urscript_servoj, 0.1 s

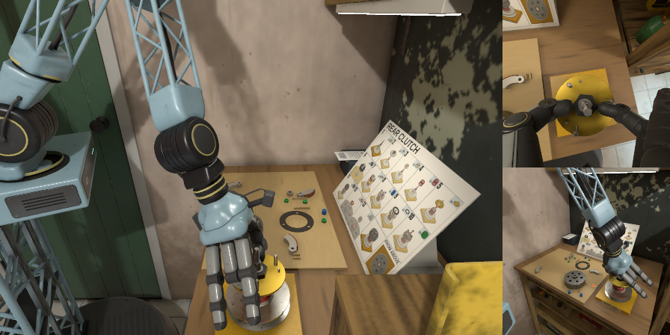R joints 9 34 -44 130 100 23 -12, 485 -428 121, 32 -29 -90, -58 -81 5, 40, tips 0 -34 158, 30 122 160, 0 29 160, -30 124 157. Torso joints 530. Camera 329 -831 570, 31 83 -46, 93 -37 -4
servoj([0.1544, 0.6005, -0.7619, 2.2715, 1.7419, 0.4059, -0.2055])
rq_move(188)
set_thumb([0.000, -0.034, 0.158])
set_index([0.030, 0.122, 0.160])
set_middle([0.000, 0.029, 0.160])
set_ring([-0.030, 0.124, 0.157])
set_torso([0.530])

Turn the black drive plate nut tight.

servoj([0.1562, 0.6042, -0.7605, 2.2713, 1.7483, 0.4092, -0.2081])
rq_move(223)
set_thumb([0.000, -0.024, 0.158])
set_index([0.030, 0.124, 0.157])
set_middle([0.000, 0.022, 0.160])
